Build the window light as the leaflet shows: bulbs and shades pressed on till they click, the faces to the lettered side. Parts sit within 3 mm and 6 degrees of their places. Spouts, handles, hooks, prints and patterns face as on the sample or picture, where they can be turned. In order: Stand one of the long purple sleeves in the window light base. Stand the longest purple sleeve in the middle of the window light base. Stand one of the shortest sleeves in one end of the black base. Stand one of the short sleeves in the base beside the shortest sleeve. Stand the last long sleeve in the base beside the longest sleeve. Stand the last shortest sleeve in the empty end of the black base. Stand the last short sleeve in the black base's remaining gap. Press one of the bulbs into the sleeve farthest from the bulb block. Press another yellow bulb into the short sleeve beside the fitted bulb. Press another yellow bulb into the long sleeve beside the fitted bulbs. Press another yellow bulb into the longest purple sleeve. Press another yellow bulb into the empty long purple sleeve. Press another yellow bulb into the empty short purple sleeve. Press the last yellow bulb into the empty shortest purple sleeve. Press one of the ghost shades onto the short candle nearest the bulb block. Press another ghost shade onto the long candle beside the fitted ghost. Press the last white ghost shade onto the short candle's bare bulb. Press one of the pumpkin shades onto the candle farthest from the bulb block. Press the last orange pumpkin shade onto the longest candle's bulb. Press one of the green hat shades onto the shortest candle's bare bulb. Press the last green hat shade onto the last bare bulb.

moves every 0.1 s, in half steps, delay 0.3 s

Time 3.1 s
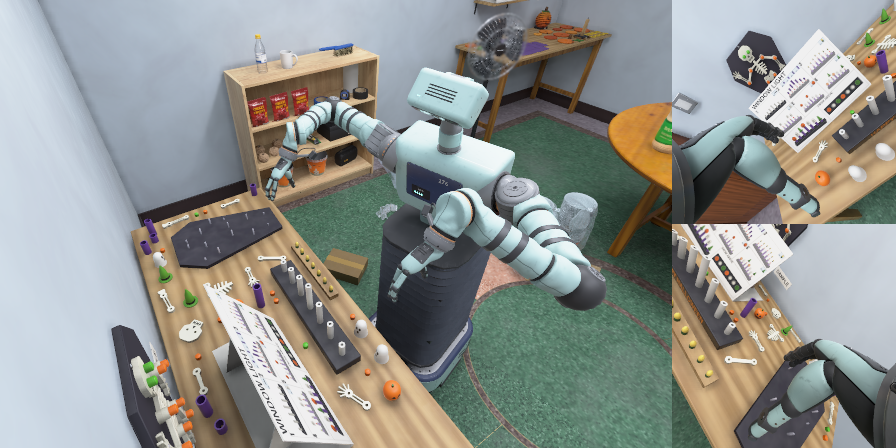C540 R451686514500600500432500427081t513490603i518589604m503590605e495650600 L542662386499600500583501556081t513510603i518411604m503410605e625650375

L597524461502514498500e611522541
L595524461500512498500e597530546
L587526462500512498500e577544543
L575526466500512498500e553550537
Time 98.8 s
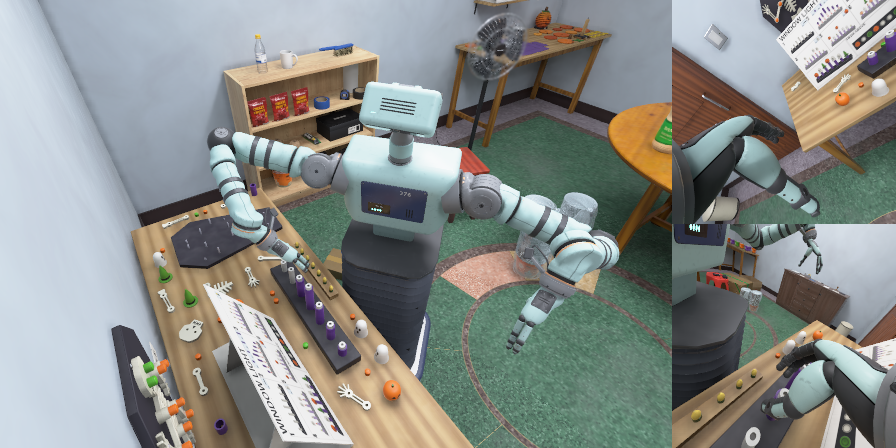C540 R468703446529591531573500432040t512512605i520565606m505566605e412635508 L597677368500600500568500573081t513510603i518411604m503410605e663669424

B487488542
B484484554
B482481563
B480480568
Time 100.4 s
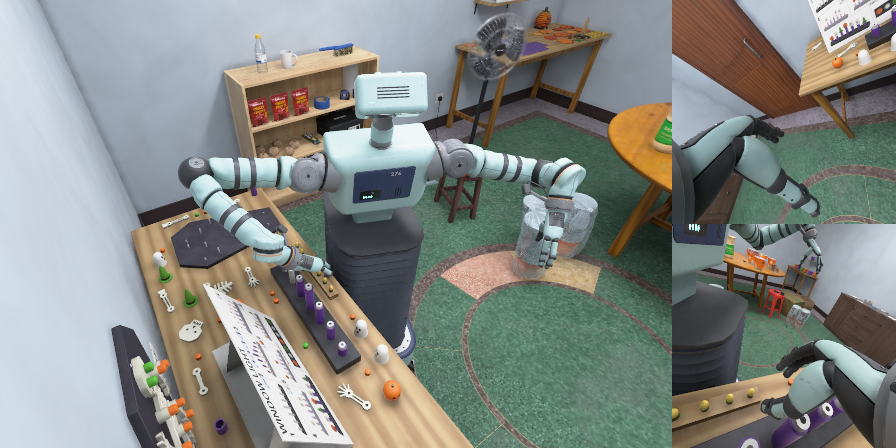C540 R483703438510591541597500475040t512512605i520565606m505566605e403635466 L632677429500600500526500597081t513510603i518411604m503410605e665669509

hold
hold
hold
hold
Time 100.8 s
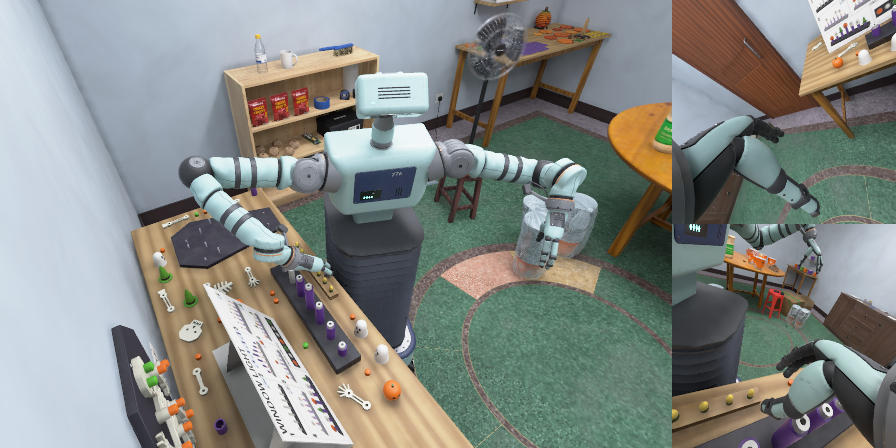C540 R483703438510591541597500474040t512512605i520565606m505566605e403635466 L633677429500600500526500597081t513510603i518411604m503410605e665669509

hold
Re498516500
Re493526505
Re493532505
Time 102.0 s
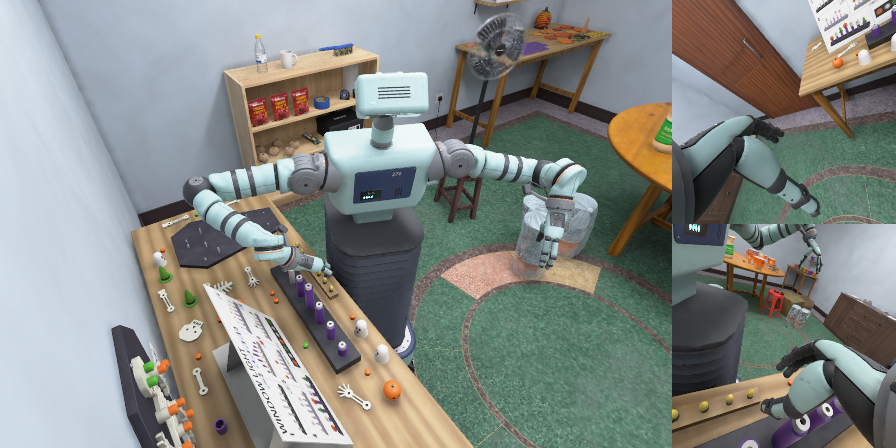C540 R483703438510591541597500474040t512512605i520565606m505566605e400658471 L633677429500600500526500597081t513510603i518411604m503410605e665669509

R483496509504510499500
R464496514510520496500i500501500m500501500
R451498519511528494500e485504578
R440500519511532494500
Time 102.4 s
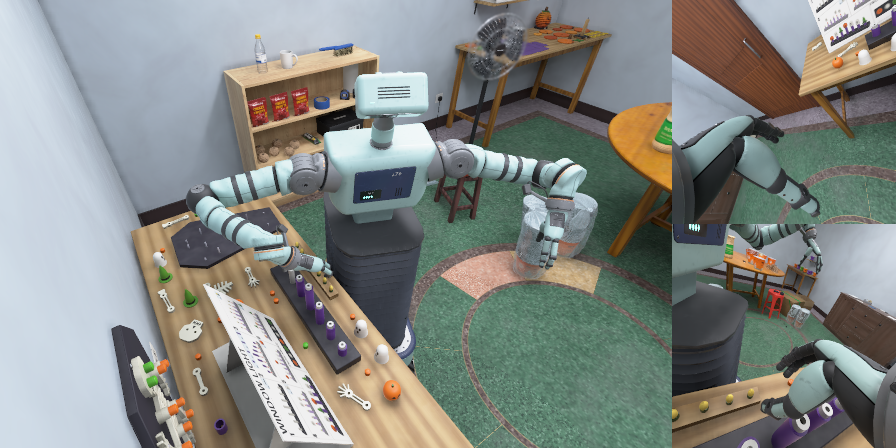C540 R481703438512590542596501471040t512512605i520565606m505566605e399660473 L633677429500600500526500597081t513510603i518411604m503410605e665669509

R434502516513534494500
R431504514513534494500
R429506510511534494500
R426508507509536494500
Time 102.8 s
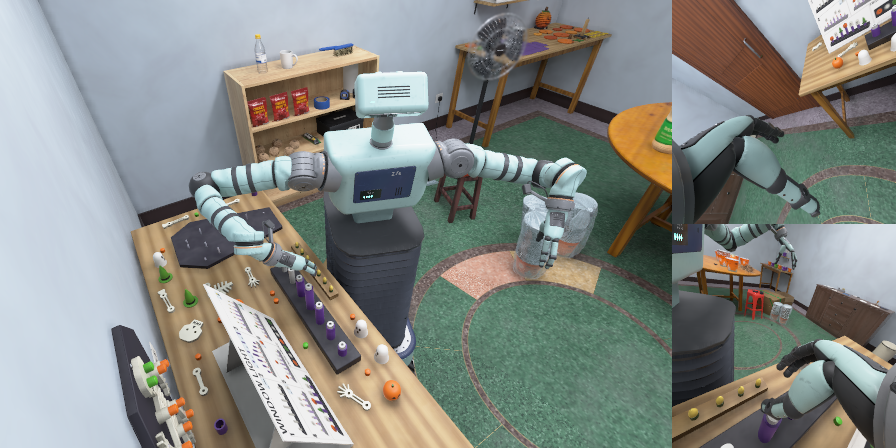C540 R469703442527585545586499449041t512512605i520566606m505566605e397662493 L632677429500600500526500597081t513510603i518411604m503410605e665669510

R423512501509536494500
R422514495507536493500
R423518487505536493500
R421520479505536493500
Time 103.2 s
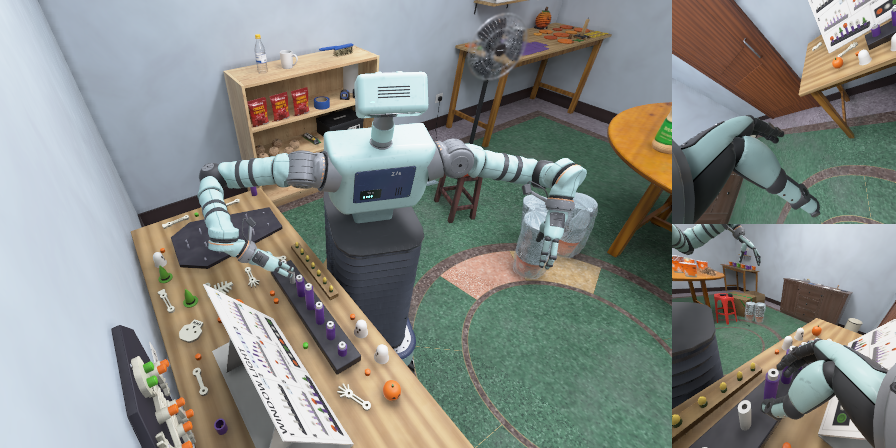C540 R453705443543580542569500428041t512512605i520566606m505566605e399666510 L633677429500600500526500597081t513510603i518411604m503410605e665669509

R422524471505536493500
R426526462505536493500
R436524456503534493500
R443520451501532494500
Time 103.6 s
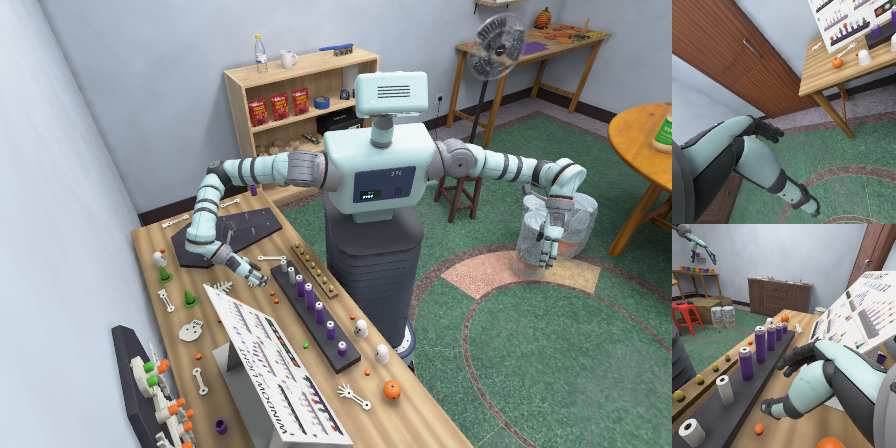C540 R436709438558576530547500412041t512512605i520566606m505566605e401669516 L632677429500600500526500597081t513510603i518411604m503410605e665669509

R448520446503532491500
R455520439503534491500
R460518434500536490500
R466516431500536488500
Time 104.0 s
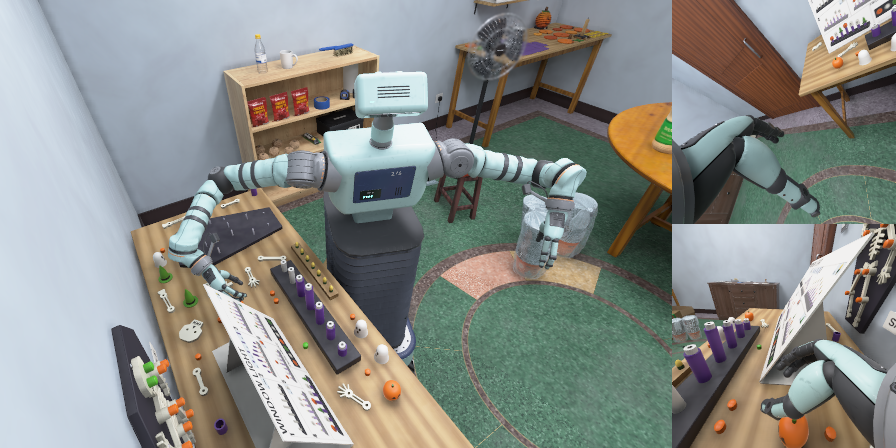C540 R423715427569571516523500403041t512512605i520566606m505566605e401674512 L632677429500600500526500597081t513510603i518411604m503410605e665669509

R471516428500534486500
R476514423498534486500
R484512418498536486500
R489512415498536486500
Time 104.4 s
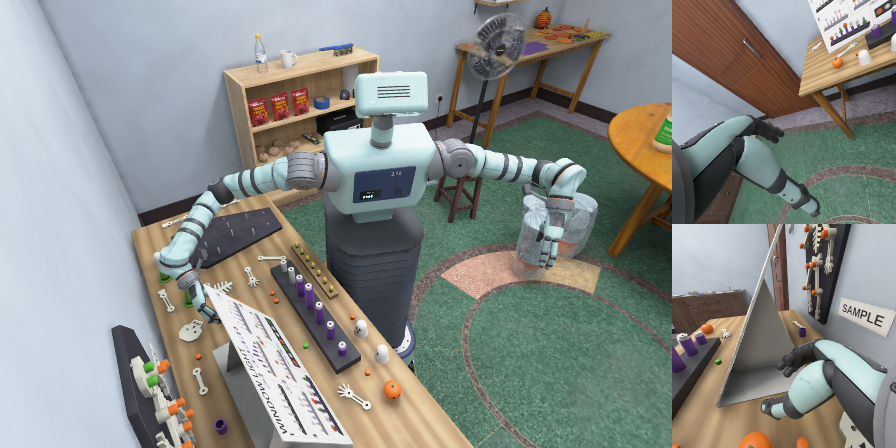C540 R415718411577564498497500400041t512512605i520566606m505566605e402680504 L632677429500600500526500597081t513510603i518411604m503410605e665669509

R495512414496534487500
R501512414494532487500e512526451
R508510417494530489500
R511508423494526491500
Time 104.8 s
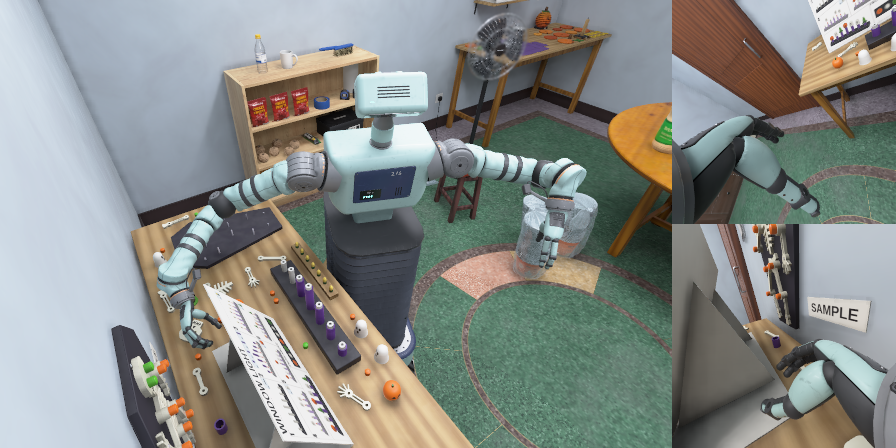C540 R411722393580555477472501404041t512512605i520566606m505566605e404687494 L632677429500600500526500597081t513510603i518411604m503410605e665669509

R516506430495522493500
R519506436495520495500
R522506439495516495500
R522506441497514496500
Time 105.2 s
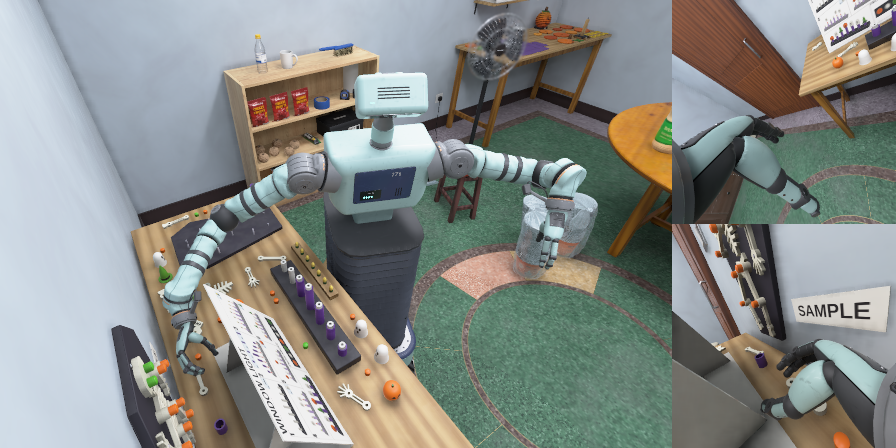C540 R413724376578547459454500411041t512512605i520566606m505566605e407692484 L632677429500600500526500597081t513510603i518411604m503410605e665669509

R525506443498512498500
R525506447498510498500
R523504457500508498500
R519502468500506500500
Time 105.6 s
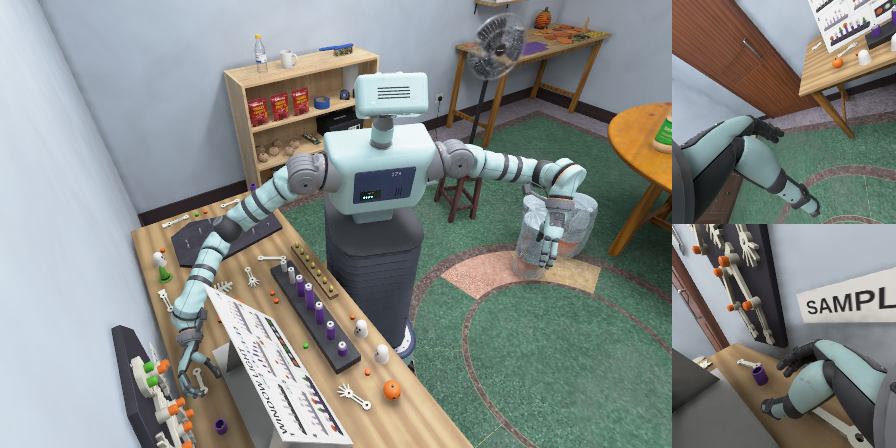C540 R417726362575544450444500417041t512512605i520566606m505566605e411695474 L632677429500600500526500597081t513510603i518411604m503410605e665669509

R509500484
hold
R500496502
hold
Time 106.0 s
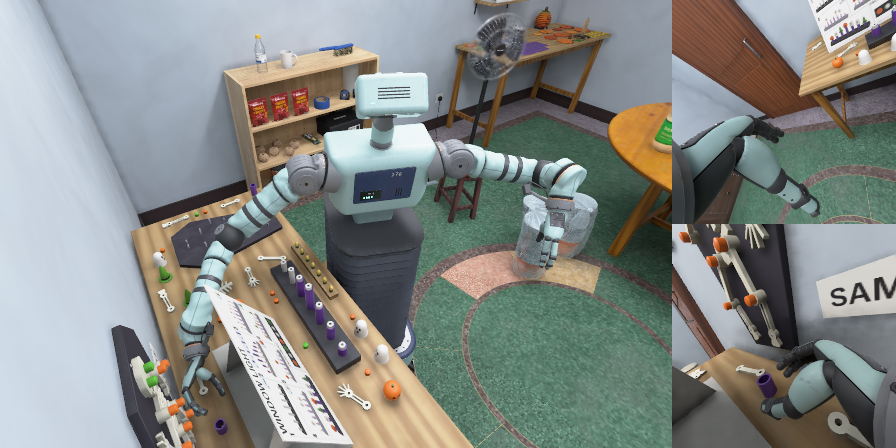C540 R421728354573543447441500419041t512512605i520566606m505566605e413695468 L632677429500600500526500597081t513510603i518411604m503410605e665669509

hold
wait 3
R505504491500502500500t501503500i500498500m500499500
R511512480498504498500t501509499i499495499m500496499
R514514475498504498500t500503500i500498500m500499500
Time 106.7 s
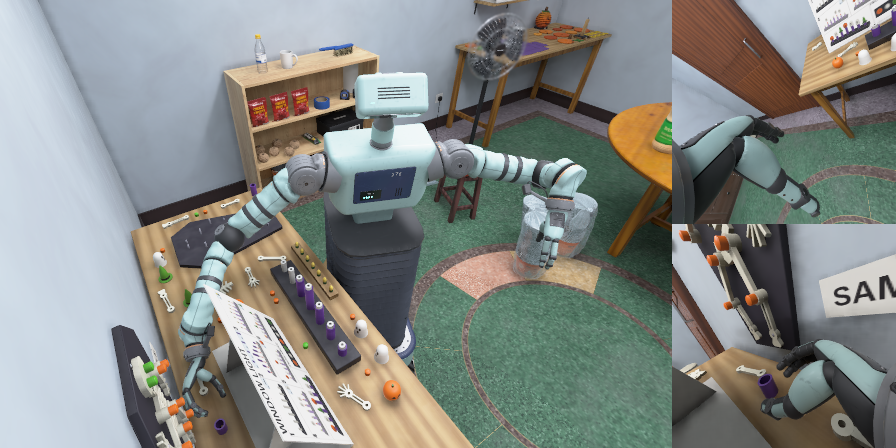C540 R421728354573543447441500419041t512512605i520566606m505566605e413695468 L632677429500600500526500597081t513510603i518411604m503410605e665669509

R516516475500504498500t501509499i500495499m500495499
R516516473500504498500t500497500i500501500m500499500
R514516473498504500500i500501500
R514514477498504500500
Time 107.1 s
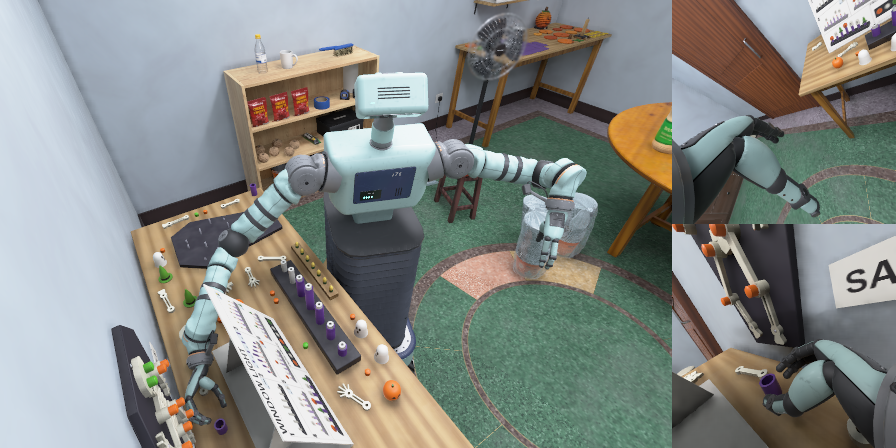C540 R424731349572541444439500421033t513518604i520563605m505564605e418698463 L632677429500600500526500597081t513510603i518411604m503410605e665669509

R513512481500504500500
R506504491
hold
R500496502
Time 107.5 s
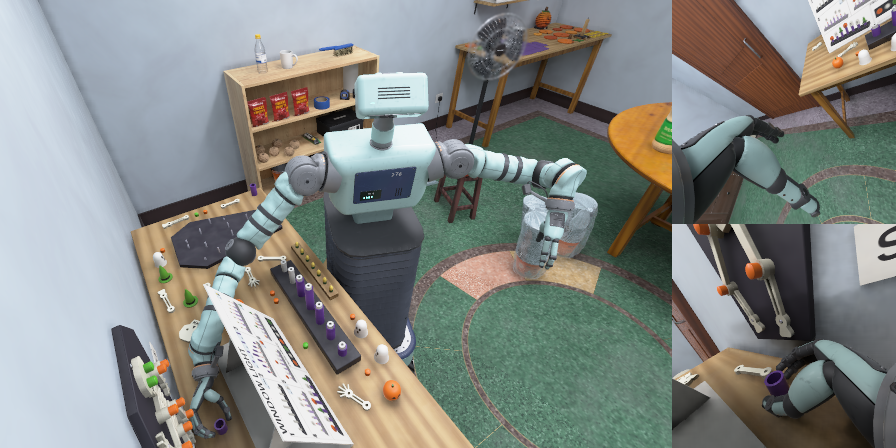C540 R426735343571541442437500423035t513515604i520564605m505563605e424701457 L632677429500600500526500597081t513510603i518411604m503410605e665669509

hold
Rt500503500i500497500m500498500
R496496503t500505500i500495500m500496500
R495496505
Rt500504500i500495500m500496500
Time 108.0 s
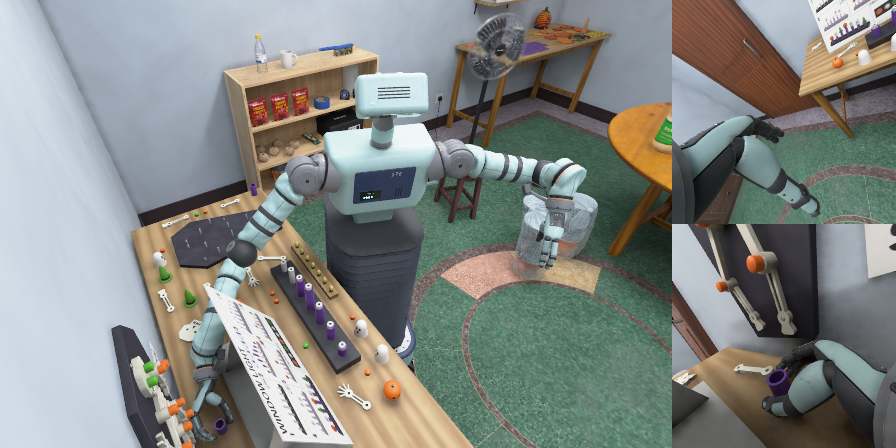C540 R427736343570541442436500423035t513516604i520563605m505563605e424701456 L632677429500600500526500597081t513510603i518411604m503410605e665669509

Rt500499500i500499500m501500500
Rt500504500i500498500m500498500
Rt500501500
Rm500499500
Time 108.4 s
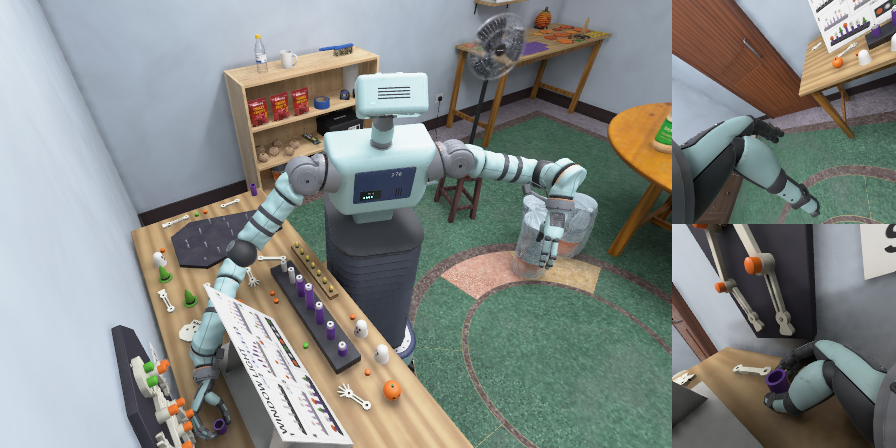C540 R426735343570541442436500423025t513520604i520558605m505558605e424701457 L632677429500600500526500597081t513510603i518411604m503410605e665669509

Rt500505499i500496499m500497499
R499496504t500506499
R493490517
R485482531498498498500t500505499m500497500
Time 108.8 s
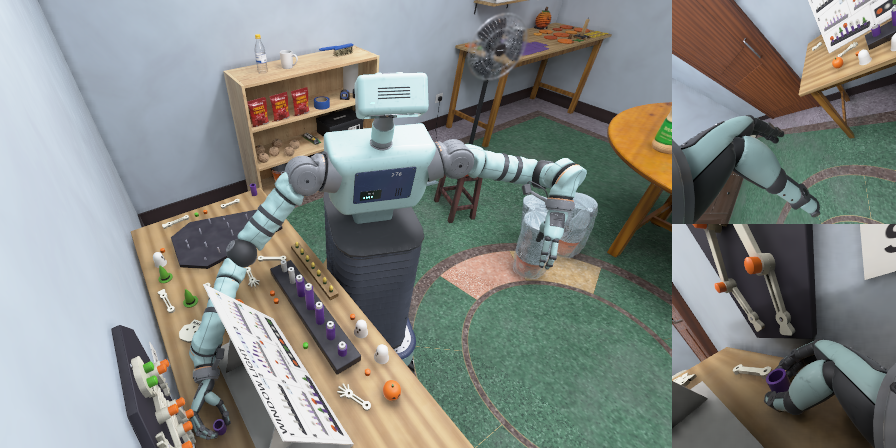C540 R426735343570541442436500423022t513522604i520556605m505557605e424701457 L632677429500600500526500597081t513510603i518411604m503410605e665669509

R477478541498494498500i499498500
R474476547500492500500m500496499e468486540
R475478553500490500500t500504499i500498500
R474480557500488500500t500503499m500497499
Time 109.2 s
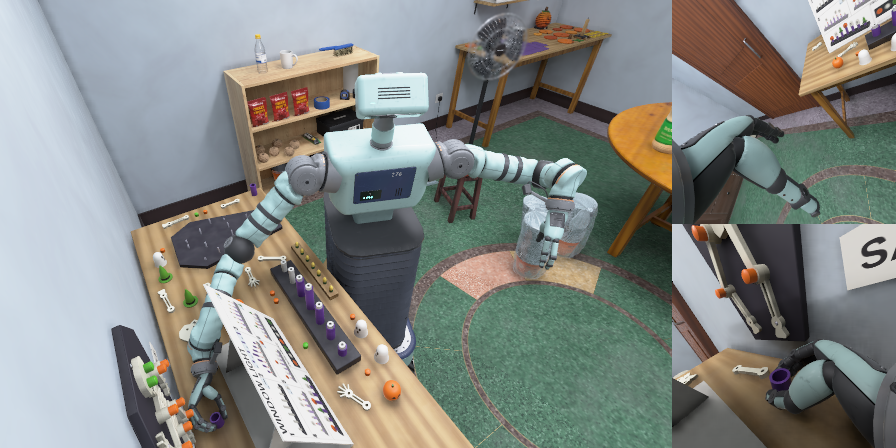C540 R423733349572540443438500422018t513524604i520554605m505557605e420701462 L632677429500600500526500597081t513510603i518411604m503410605e665669509

R476480561500488500500t500502500i500499500m500498500
R480482562500486500500t499501500i500501500
R483484566500484500500
R484484570500484498500t500501500m500499499
